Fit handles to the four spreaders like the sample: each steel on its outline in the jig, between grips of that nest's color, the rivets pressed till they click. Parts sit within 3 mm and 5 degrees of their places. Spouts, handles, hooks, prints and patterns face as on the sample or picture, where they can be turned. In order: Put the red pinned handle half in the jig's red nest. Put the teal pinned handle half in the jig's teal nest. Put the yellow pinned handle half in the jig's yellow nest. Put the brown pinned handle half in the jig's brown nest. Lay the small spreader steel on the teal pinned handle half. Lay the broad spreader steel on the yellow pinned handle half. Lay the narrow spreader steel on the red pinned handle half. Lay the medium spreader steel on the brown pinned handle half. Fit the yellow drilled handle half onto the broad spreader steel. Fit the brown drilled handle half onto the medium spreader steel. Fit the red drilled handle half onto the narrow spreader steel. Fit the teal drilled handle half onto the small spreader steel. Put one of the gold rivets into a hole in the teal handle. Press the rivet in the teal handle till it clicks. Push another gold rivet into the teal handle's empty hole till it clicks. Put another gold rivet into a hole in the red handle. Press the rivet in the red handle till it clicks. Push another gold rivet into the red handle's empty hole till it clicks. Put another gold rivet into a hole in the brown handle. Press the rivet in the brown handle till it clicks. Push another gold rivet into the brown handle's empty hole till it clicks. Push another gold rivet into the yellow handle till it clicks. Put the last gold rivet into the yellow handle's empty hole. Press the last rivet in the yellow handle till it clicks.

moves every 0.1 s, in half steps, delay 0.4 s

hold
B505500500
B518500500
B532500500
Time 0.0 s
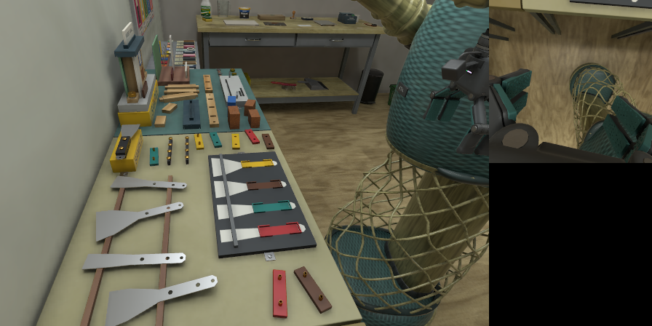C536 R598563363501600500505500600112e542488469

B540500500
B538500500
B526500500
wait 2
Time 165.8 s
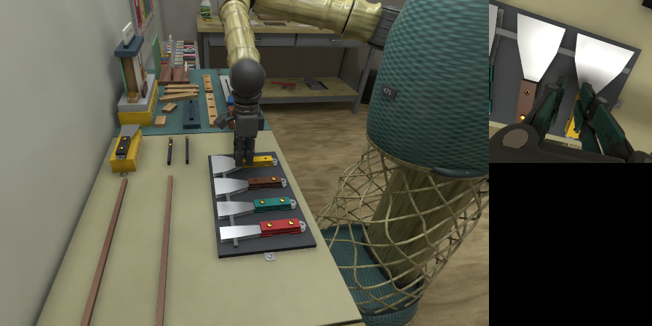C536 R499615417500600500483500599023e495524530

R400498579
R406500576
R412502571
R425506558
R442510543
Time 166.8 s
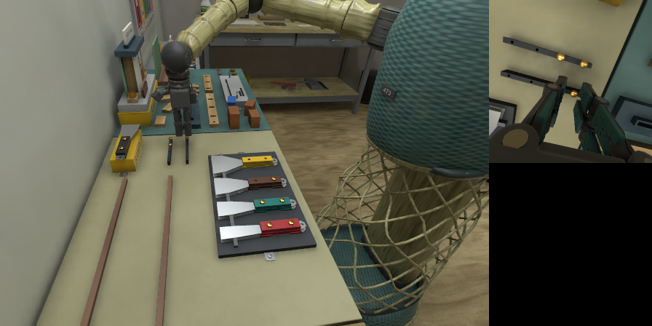C536 R450617456500600500483500599023e505528558

hold
R501500498
hold
hold
hold
R500510500500500500497
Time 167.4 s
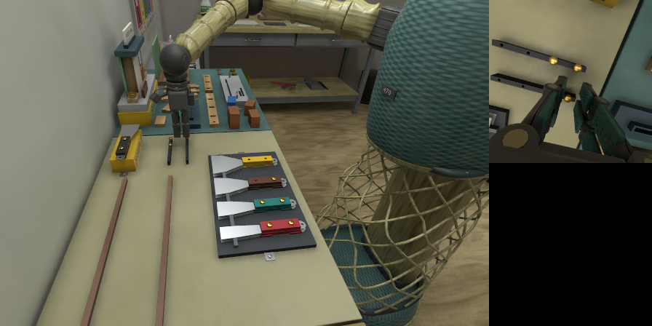C536 R450618456500600500483500599023e505529559

R500520500
R500522500
R500516500
hold
R501504498500500500487
hold
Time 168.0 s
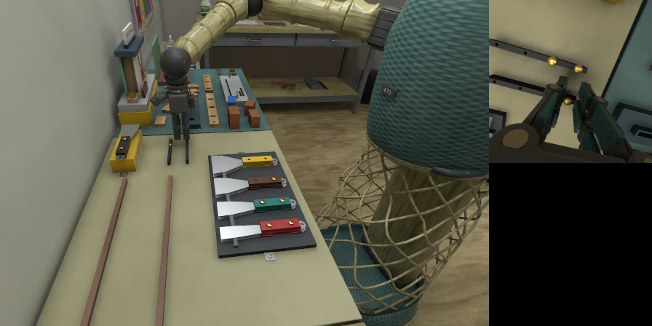C536 R449622456500600500483500599020e505530558

hold
hold
R502500501
R502486501
R503468497
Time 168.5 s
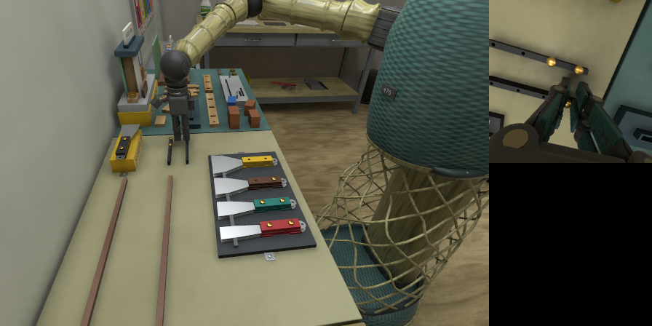C536 R449623456500600500483500599011e505531558

R517452483
R534452464
R557468438
R576484418e481492459
R587494408
R587500408
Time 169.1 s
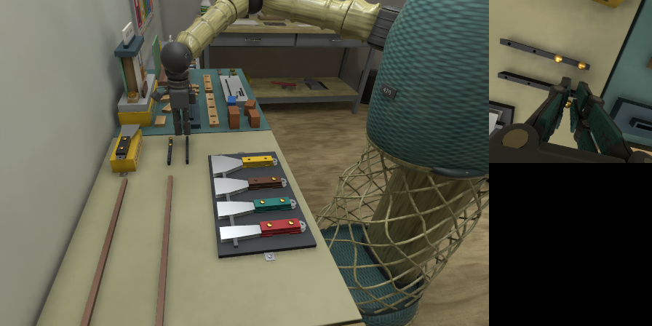C536 R452615454500600500483500599011e505528558

R587500408
R587500408e476498432
R587500408e476500427
R587502408e477498420
R583500413e480496422
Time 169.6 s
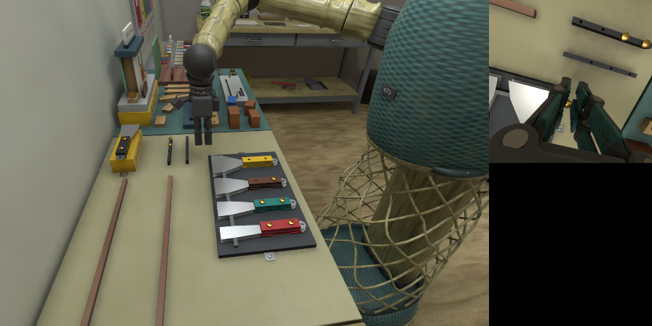C536 R473612431500600500483500599011e500524547

R575500422e484498421
R561504436e488502432
R547508451e491504447
R529510467e495506465
R517510483e497508482
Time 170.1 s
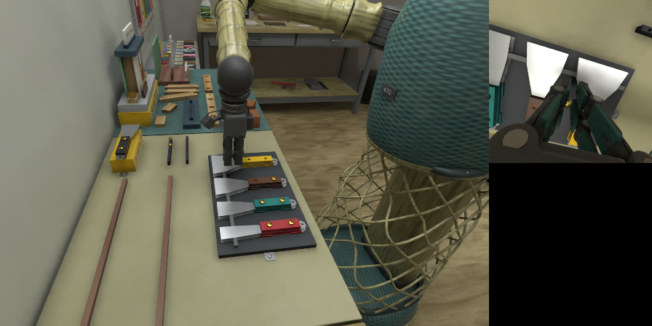C536 R497612407500600500483500599011e494523526

R506508492
R501504498
hold
hold
hold
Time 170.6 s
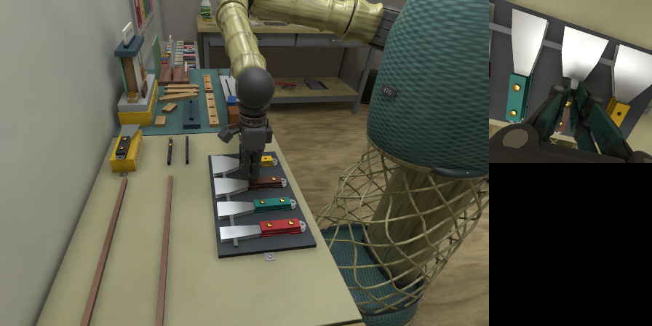C536 R506615397500600500483500599011e492524513

R503502500
R506506502
R506506502
R504504501
R503508500
R501510498
R500510500
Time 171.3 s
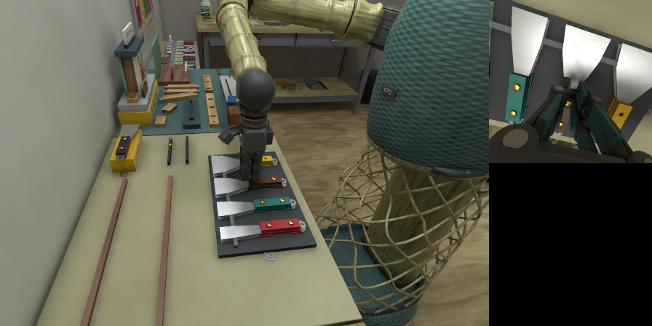C536 R507616398500600500483500599011e492524513

R500510500
R500512500
R500510500
R500500500
hold
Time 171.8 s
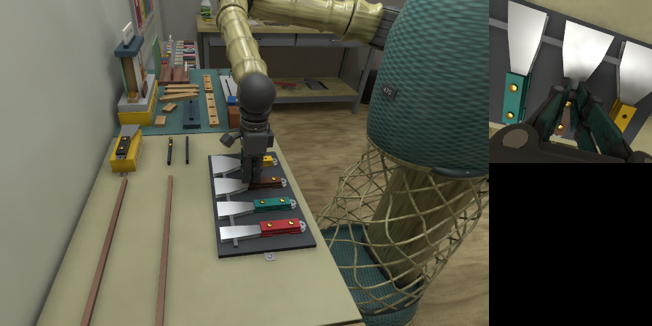C536 R507618398500600500483500599011e492525512

hold
hold
hold
hold
R500498500500500500510
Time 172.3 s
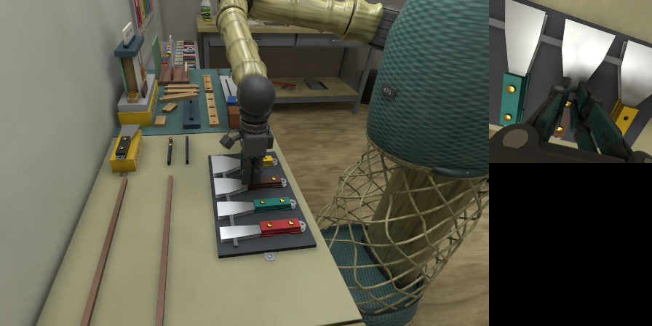C536 R507619398500600500483500599011e492526512

R500498500500500500506
hold
hold
R500498500
R499488502
R488480508500500500505
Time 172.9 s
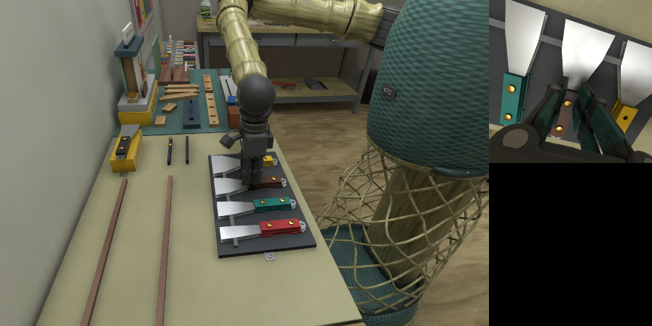C536 R507619398500600500483500599018e492526512

R464482525
R441490542
R415496558
R403498566
R398498569e513510564
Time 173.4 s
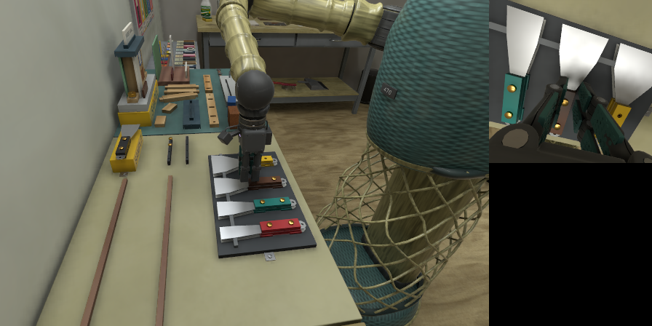C536 R505616399500600500483500599023e492524514

R398498569e514510560
R396500568e512508548
R396500568e512508543
R399498568e511508540
R402498567
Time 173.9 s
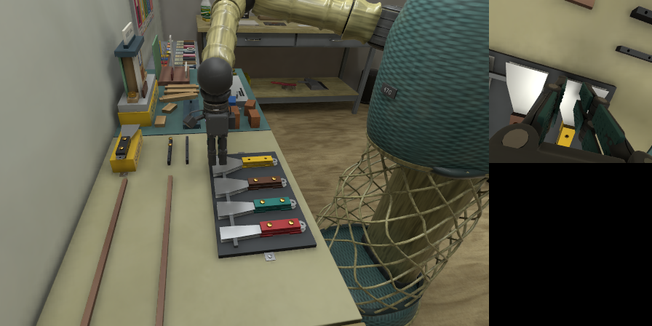C536 R480615416501600500483500599023e495524530

R406500563
R415502555
R431506544
R450510534
R472514519
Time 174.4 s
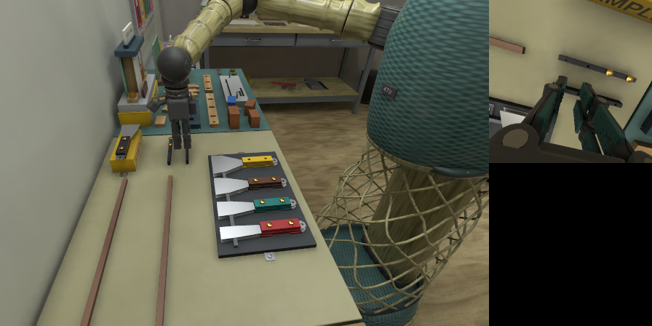C536 R452615435501600500483500599023e498527542

R489514507
R497508500
R500504500
hold
R501500498
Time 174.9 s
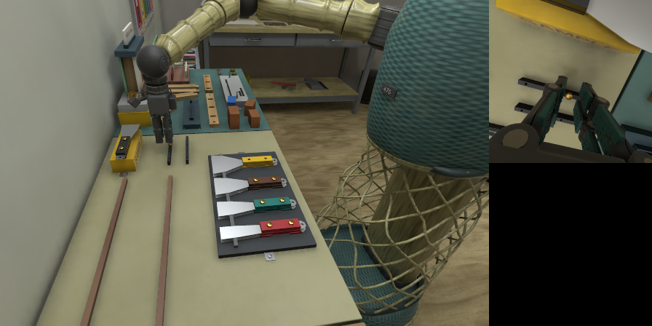C536 R438618444501600500483500599023e499529544

hold
hold
R501510498
R500520500
R500522500
R498516499
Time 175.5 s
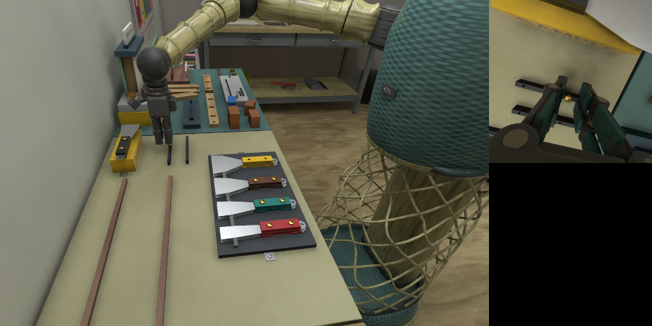C536 R437618444500600500483500599023e499530544

R501508498
R500502500500500500484
hold
R500502500
hold
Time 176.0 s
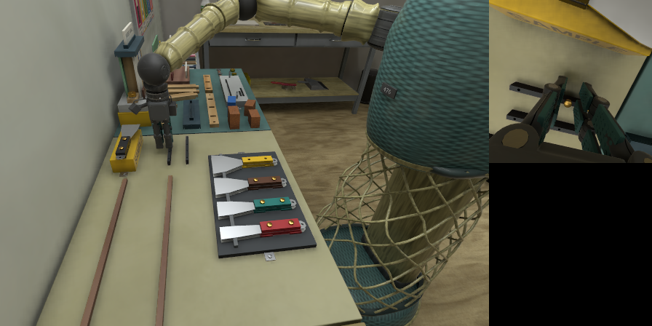C536 R437623444500600500483500599023e498531543

R501498498
R501484498
R504466498
R522454495
R546454488e509480518
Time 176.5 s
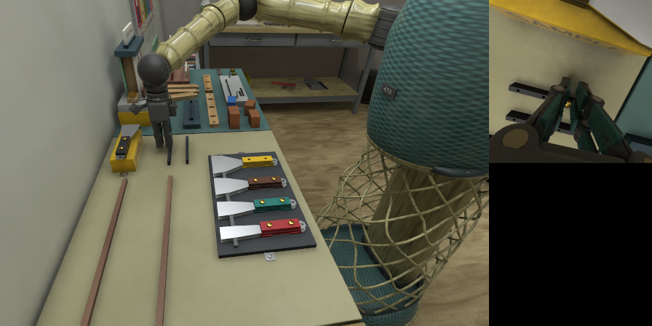C536 R437623444500600500483500599011e498532543

R579466479e511482522
R605482472e509484518
R618494469e507486513
R620498468e503492505
R622502467e502494504
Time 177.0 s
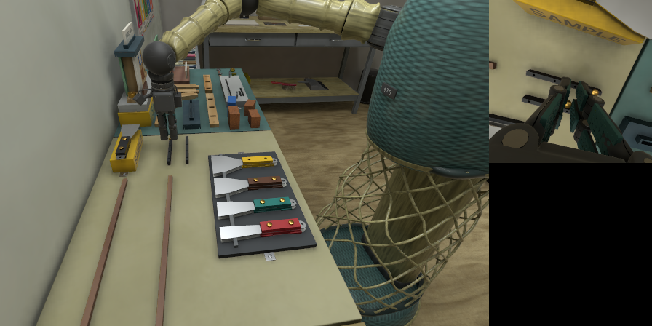C536 R444613443500600500483500599011e499527546

R622502467e498496493
R622502467
R620502468
R613502471
R604502473e490500474
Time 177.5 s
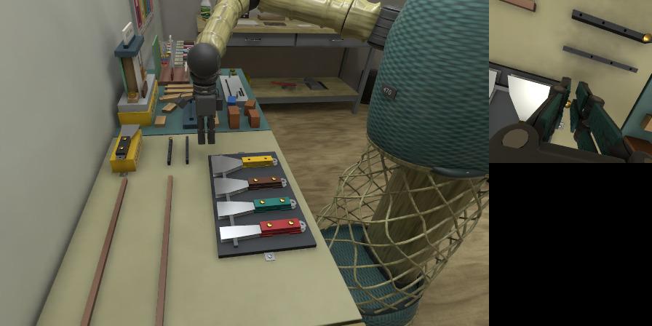C536 R480612434499600500483500599011e501523548

R586504477500500500500
R566508481
R543510488
R523512493
R508510496
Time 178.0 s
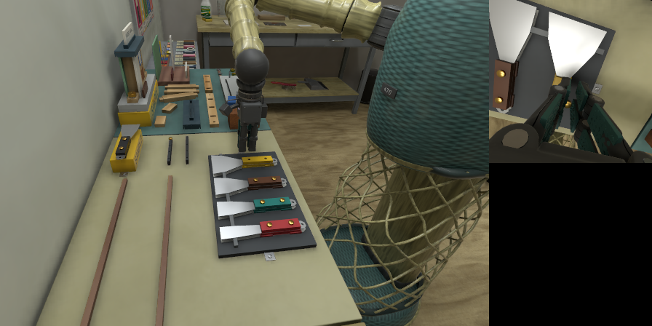C536 R507612427499600500483500599011e499522544

hold
R500502500
hold
hold
hold
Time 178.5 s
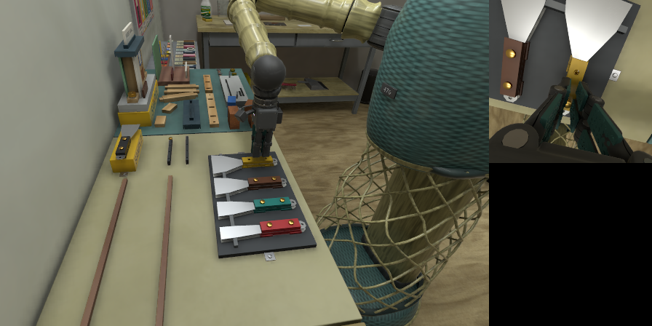C536 R515615424499600500483500599011e498522539

R503500500
R506502499
R507504501
R504504501
R502506501
R500508500
R501510498
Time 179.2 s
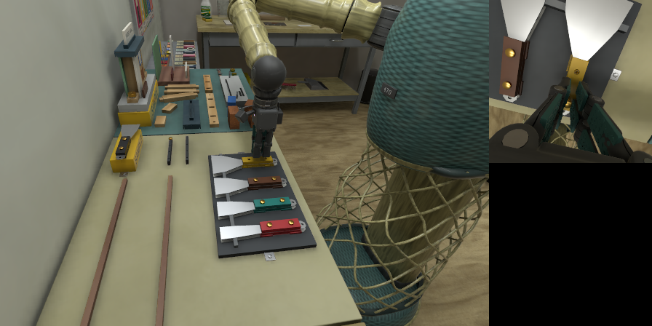C536 R515615425499600500483500599011e498523539

R501510498
R500510500
R500510500
R500508500
R500500500
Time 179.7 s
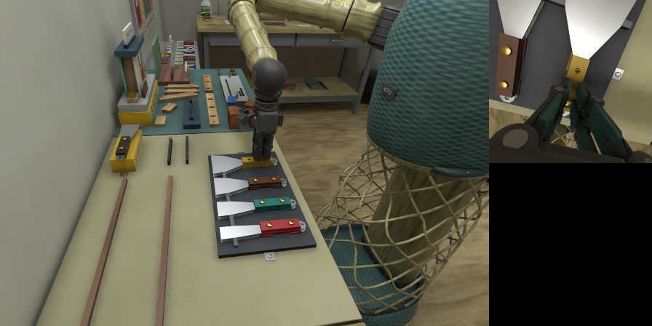C536 R516617425500600500483500599011e497524539

hold
hold
hold
hold
hold
R501500498500500500510
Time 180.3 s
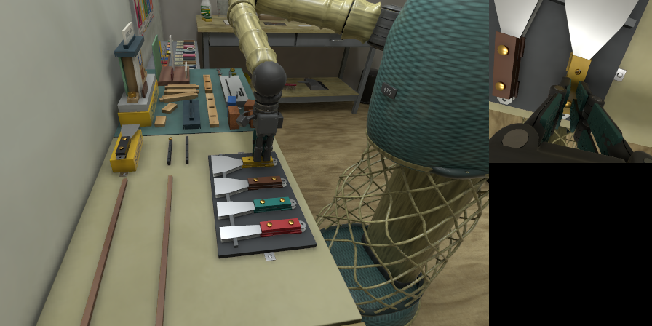C536 R516619425500600500483500599011e497524538

R501500498500500500506
hold
R497494500
R493484502500500500505
R472480509
R445484520
R415492532
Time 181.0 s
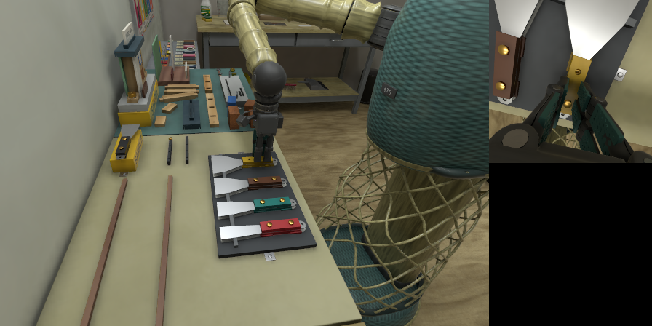C536 R516619425500600500483500599017e497524538

R393496540e516506544
R384498542e516508541
R381500543e512508530
R382500541e510506526
R384498542e506508515
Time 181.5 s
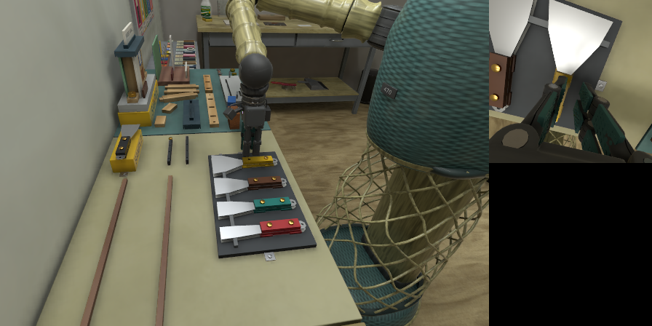C536 R501615430500600500483500599023e501523547

R382500544e504510511
R382500541e500508503
R388500541e498508499
R396500537e497508495
R412502529e495510491
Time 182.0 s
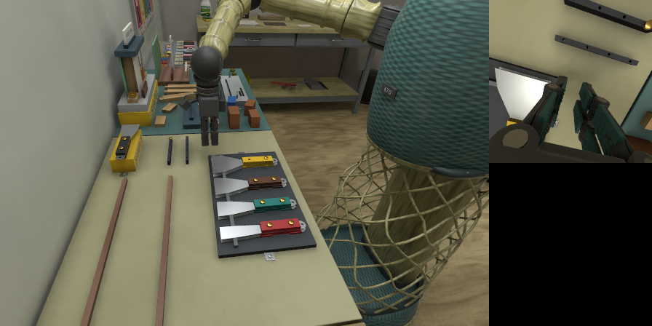C536 R472615441500600500483500599023e503524553

R428508522
R453514514
R477516507
R493512502
hold
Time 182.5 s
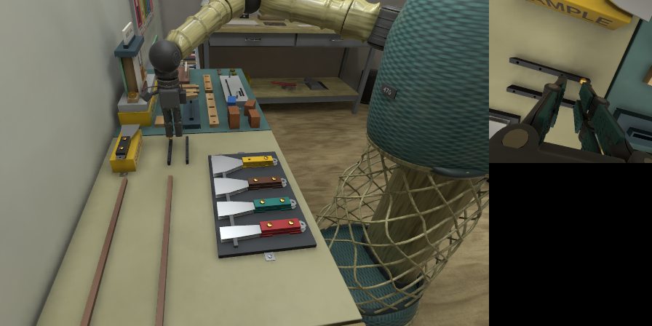C536 R441615452501600500483501599023e502528551

hold
R501500498
hold
hold
R501510498
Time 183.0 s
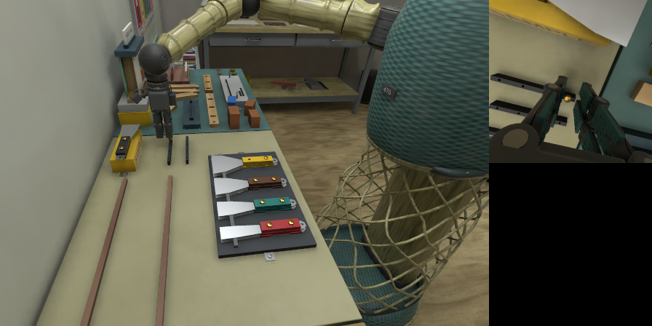C536 R436618454500600500483500599023e501529551

R501520498
R500522500
R500516500
R503508500
R503504500500500500484
hold
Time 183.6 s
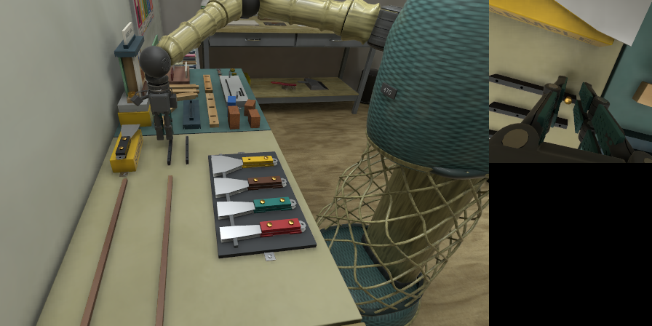C536 R436621454500600500483500599023e501530550

hold
hold
R500500500
R501484498
R505466497
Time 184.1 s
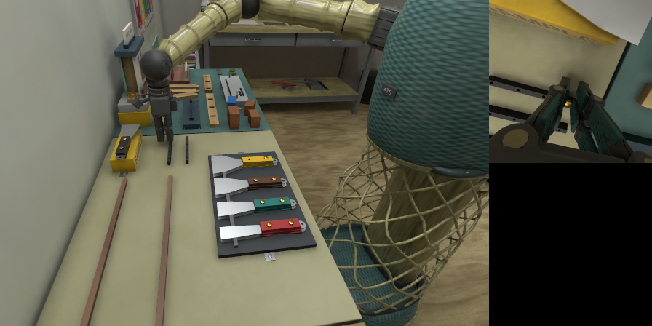C536 R436623454500600500483500599012e501531550

R526452487
R551452475
R584468460
R608486448e502490501
R619496442
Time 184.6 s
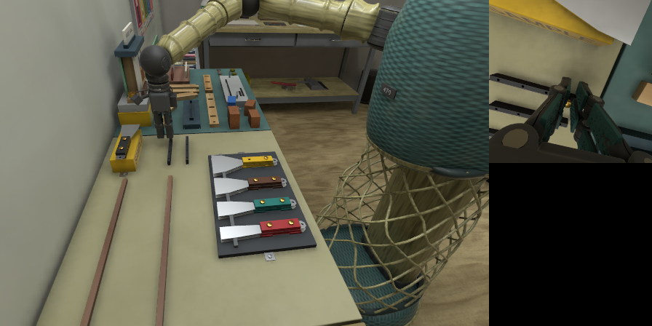C536 R437618454500600500483500599011e501529551

R620500440
R620502440
R619502442
R615502443e488494467
R607502447e486498463
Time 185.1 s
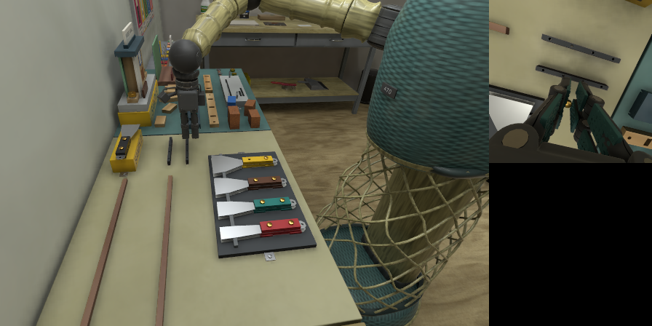C536 R466612440499600500483500599011e502523551

R589504456e486502463
R570506464
R544510477
R523512488
R509510495
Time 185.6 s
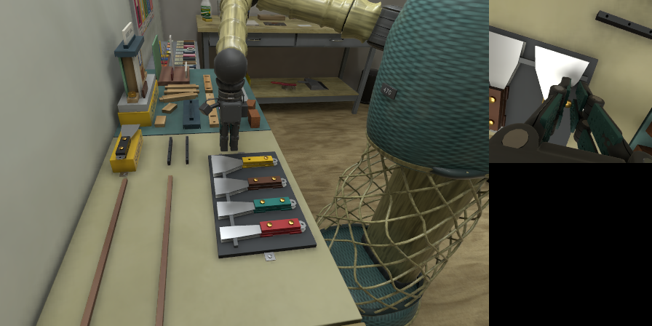C536 R493613427499600500483500599011e500521544

hold
R500502500
hold
hold
hold
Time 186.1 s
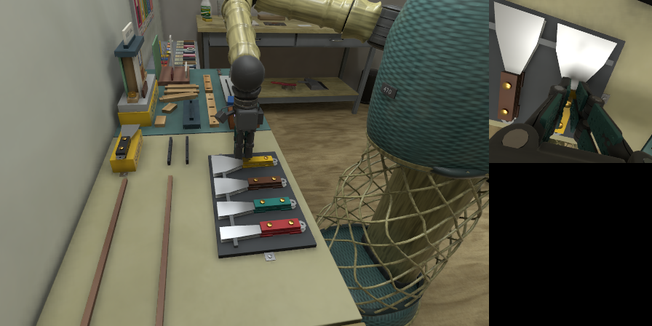C536 R502615422500600500483500599011e497522538

R503500500
R507502501
R507504501
R506504499
R504504498
R503508500
R500510500
